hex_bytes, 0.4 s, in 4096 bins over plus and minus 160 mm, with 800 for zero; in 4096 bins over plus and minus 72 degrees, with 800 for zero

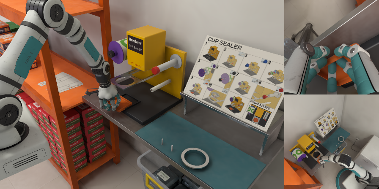R -167 777 1109, 13 99 11, 72 -17 67, 20, tips 0 -19 146, 18 -3 147, 9 15 147, -9 15 147, -19 -3 147. Base. Camera 1619, 0 53 85, 100 0 0

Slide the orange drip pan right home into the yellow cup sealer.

80183C7F27758067F3D6380081F8027D87EA7FB8008008007FE7FD7F88287E37FA800800800
